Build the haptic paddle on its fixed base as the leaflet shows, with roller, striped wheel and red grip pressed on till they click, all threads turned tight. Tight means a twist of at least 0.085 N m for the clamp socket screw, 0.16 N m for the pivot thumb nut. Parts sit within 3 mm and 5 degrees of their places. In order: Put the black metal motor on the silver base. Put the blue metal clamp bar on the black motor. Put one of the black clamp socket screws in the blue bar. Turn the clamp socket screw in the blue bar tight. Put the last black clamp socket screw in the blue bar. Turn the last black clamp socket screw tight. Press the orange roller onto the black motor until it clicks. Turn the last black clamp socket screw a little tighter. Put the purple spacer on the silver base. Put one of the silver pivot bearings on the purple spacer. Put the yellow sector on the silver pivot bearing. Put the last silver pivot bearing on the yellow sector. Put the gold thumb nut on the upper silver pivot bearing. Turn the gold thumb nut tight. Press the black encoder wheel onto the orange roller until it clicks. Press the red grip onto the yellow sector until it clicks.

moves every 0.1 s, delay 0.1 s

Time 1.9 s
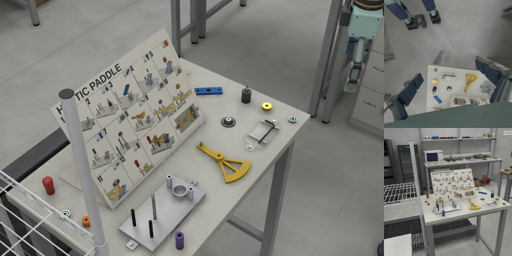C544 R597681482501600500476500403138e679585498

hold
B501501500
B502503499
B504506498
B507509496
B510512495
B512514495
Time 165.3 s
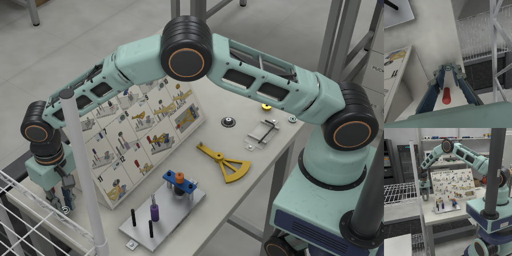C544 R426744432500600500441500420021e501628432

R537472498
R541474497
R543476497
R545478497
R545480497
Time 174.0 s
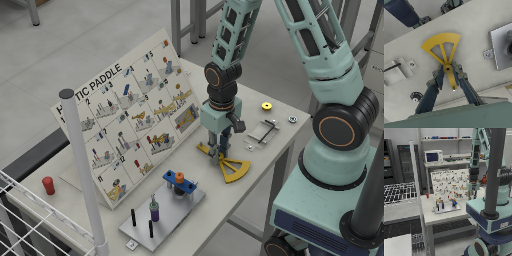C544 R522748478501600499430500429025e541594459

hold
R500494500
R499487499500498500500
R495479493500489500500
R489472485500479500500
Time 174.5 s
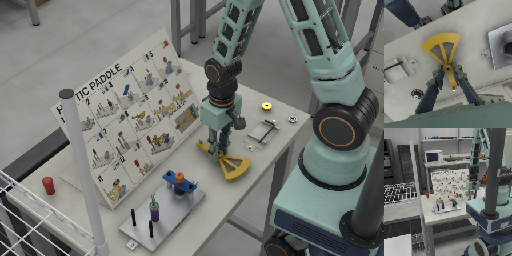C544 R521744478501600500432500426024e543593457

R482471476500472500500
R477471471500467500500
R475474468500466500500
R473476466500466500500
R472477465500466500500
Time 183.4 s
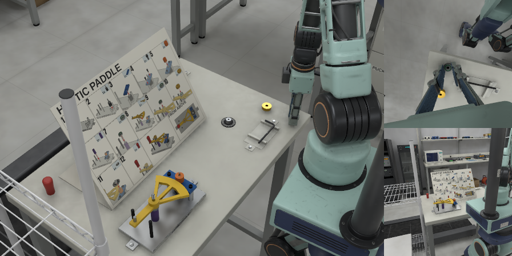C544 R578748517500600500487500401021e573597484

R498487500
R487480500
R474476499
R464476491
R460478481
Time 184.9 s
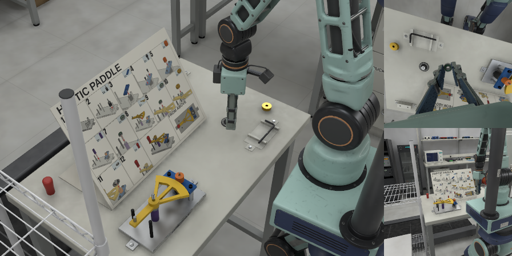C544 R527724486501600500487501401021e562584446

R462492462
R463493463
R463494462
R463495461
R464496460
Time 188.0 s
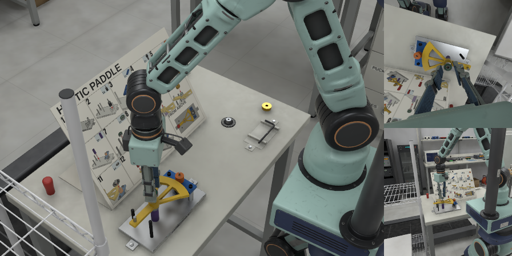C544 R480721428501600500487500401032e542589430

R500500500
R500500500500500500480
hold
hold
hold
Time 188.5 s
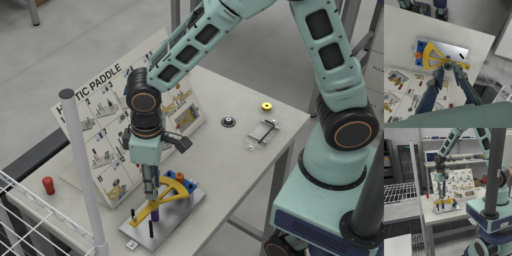C544 R480720428501600500487500401020e543589430

R500502500
R500510500
R500517500
R501515500
R501514501
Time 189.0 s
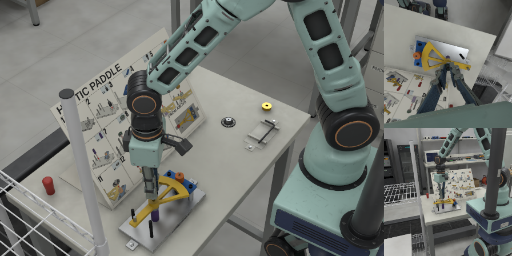C544 R480722428500600500487500401012e541589430

R501515501
R501518500
R500518500
R500516501
hold
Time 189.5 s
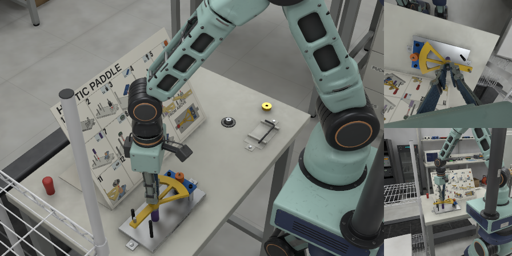C544 R480726428500600500487500401012e538591430

hold
R501499500
R502483503
R509476513500501500500
R519479525500503500538
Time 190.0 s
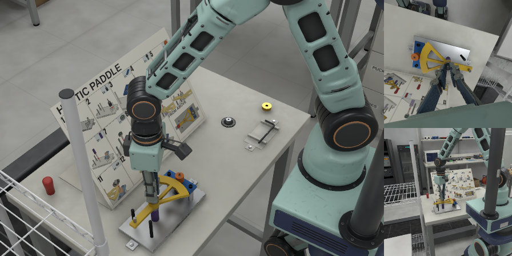C544 R480724428501600500487500401012e541590431

R526489535500504500500
R531494542500504500500
R534498545500504500500
R533501545500503500500
R533503546500503499500
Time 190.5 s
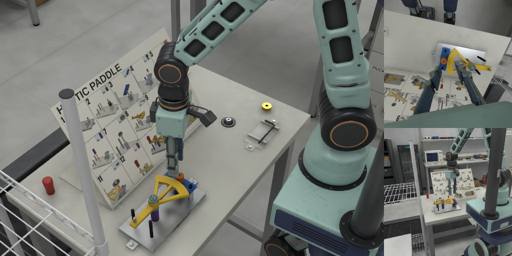C544 R495717447500600500481500402047e555584436

R533504544501504499500
R533504544501504499500
R532505544501504500500
R532506545501504500500
R533507545501504499500
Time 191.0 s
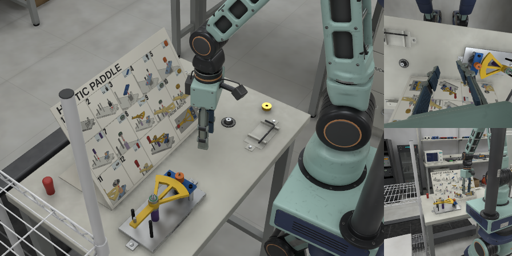C544 R514719471500600499474499404050e562583440

R533508545501504499500
R533508545501504499500
R533509545501504499500
R532510544501504500500
R532511544501504500500
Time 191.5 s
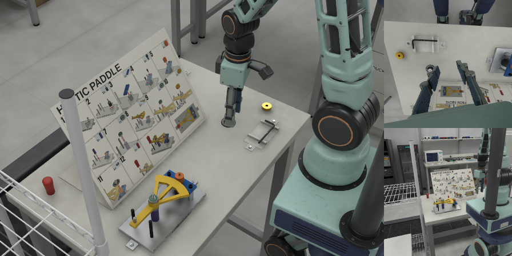C544 R533724495500600499467499406050e561584450

R533512544501504499500
R533514544501503499500
R531516543500503499500e493515534
R530519541500503500500e495517536
R527521537501503500500
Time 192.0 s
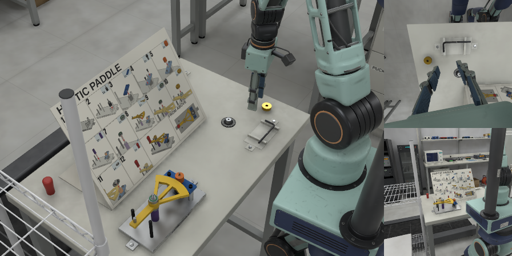C544 R551731519500600498460498408050e558591467

R521522527
R513521516
R505513507
hold
hold
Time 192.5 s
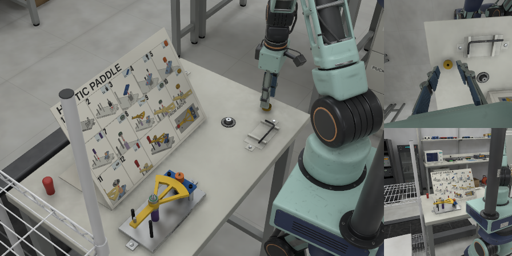C544 R560741531500600499458499409050e559599482

hold
R500508500
R500516500
R500517500
R500512500
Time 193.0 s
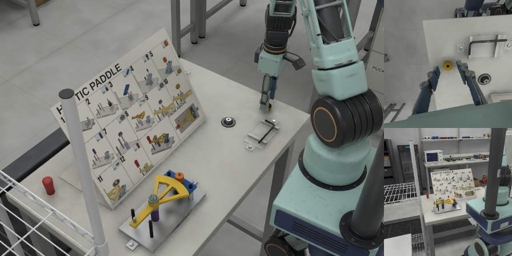C544 R560745531500600499458499409050e558601484

R500506499
hold
R500500500
R500499501500500500460
R500500500500500500460
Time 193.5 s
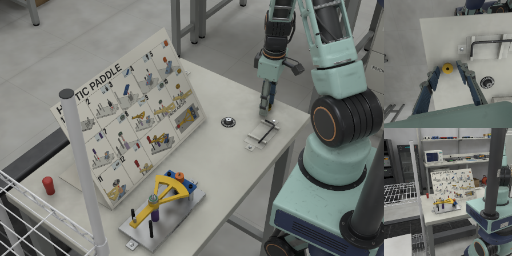C544 R560748531500600499458499409050e558603486

R500500500500499500460
R500500500500500500463
hold
hold
hold
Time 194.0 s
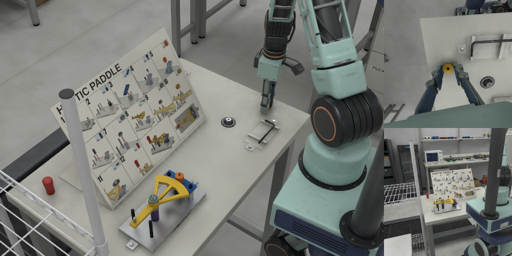C544 R560748531500600499458499409029e558603486

hold
R500494500
R499488498500498500500
R493483491500489500500
R486480483500479500500
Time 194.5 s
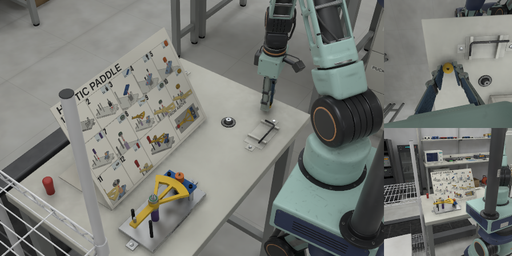C544 R560745530500600499461499408028e559601484

R480480474500472499500
R476482468500468499500
R474485466500466500500
R474487465499466500500
R474487464499466500500
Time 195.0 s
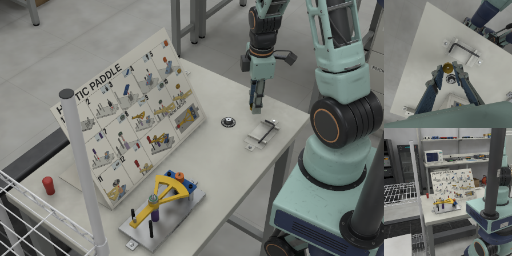C544 R547735515501600500518500402028e560592470

R473488464499466500500
R472489463499465500500
R472489463499466500500
R473489463499466501500
R473490464499466501500
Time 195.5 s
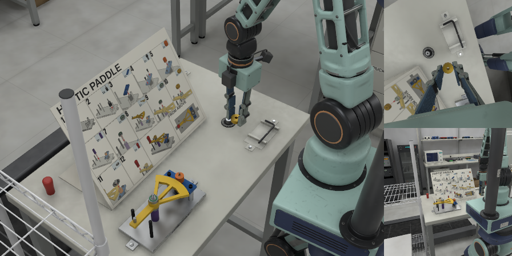C544 R532728495501600500574499433028e562586457

R473491464500466500500
R472491463500466500500
R472492463499466500500
R473492464499467500500
R473492464499467500500
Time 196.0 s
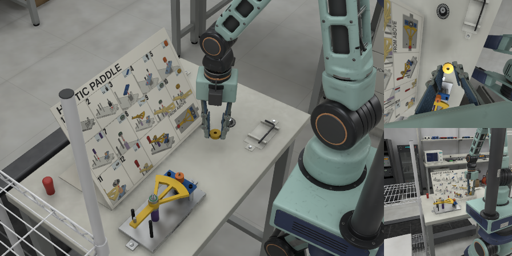C544 R517723475501600501600499493028e563584448

R473493463499466500500
R472494463499466500500
R472494463499466500500
R472494463499466500500
R473495463499466501500
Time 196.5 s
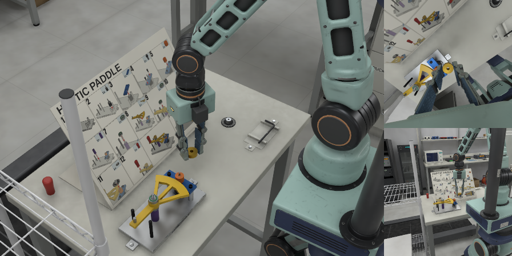C544 R501720455502600501584498555028e559584445

R473496462499466500500
R472497463499467500500
R472499463499473500500
R473501463499481501500e476508497
R479506471499491501500e478508495
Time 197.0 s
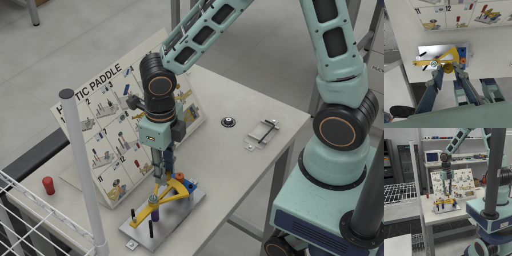C544 R486718435502600501539499592028e549587445

R485509481e482508498
R493506491500500501500
hold
hold
R500500501
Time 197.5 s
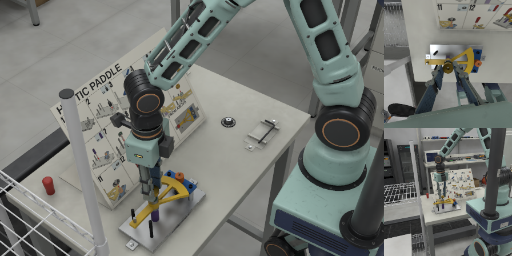C544 R480721428501600501535499594028e542590444

hold
hold
hold
R500501500
hold
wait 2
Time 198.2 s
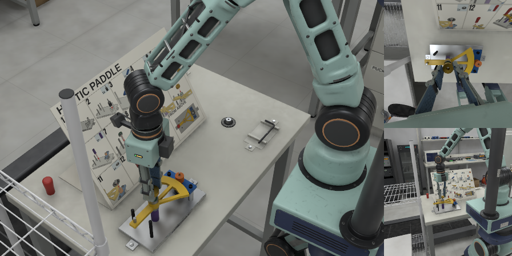C544 R480721428501600501535499594028e541590444

R500503500
R500507500
hold
hold
hold
R500500500
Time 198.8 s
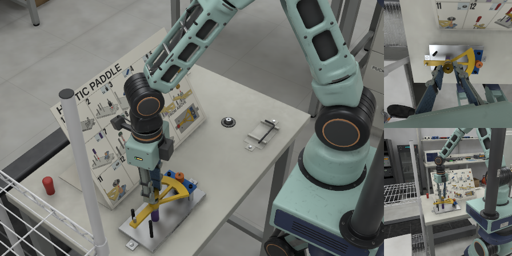C544 R480723428501600501535499594028e540591444

hold
R500502500
R500504500500504500500
R500503500500523500500
R500502501500544500500
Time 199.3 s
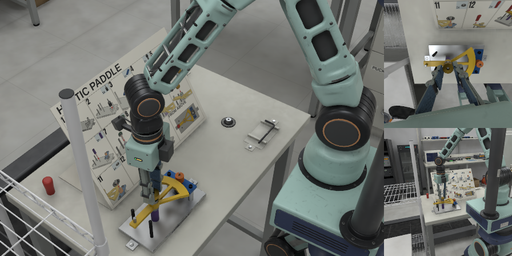C544 R480724428501600501542499591029e539591444

R500502501500554500500
R500502501500556500500
R500502500500557500500
R500502500500557500500
R500501500500557500500
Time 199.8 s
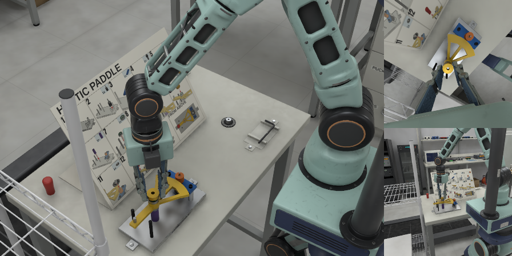C544 R480724428501600500599499514028e540590438

R500501501500557500500
R500501501501556500500
R500501501501556500500
R500501501500555500500
R500501501500557501500
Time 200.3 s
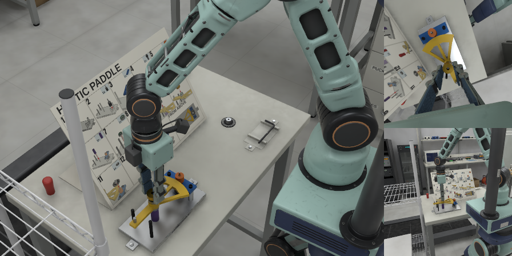C544 R480724428501600500560499420028e540590432

R500501501501555500500
R500501501501555500500e500501484
R500501501501556500500
R500501501501556500500
R500501501501555500500
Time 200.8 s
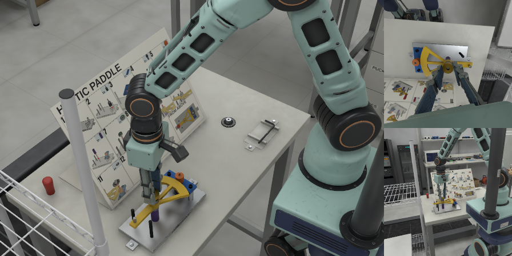C544 R480724428501600500459500409028e540590425

R500501501501555500500
R500501501501555500500
R500501501501556500500
R500501501501555500500
R500501501501555500500
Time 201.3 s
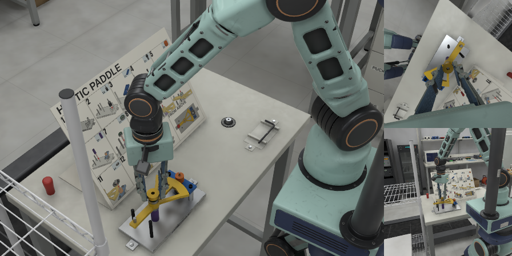C544 R480724428501600500401501490028e541591419

R500501501501556500500
R500501501501555500500
R500501501500555500500e499505480
R500501501500552500500
R500501501501532500500
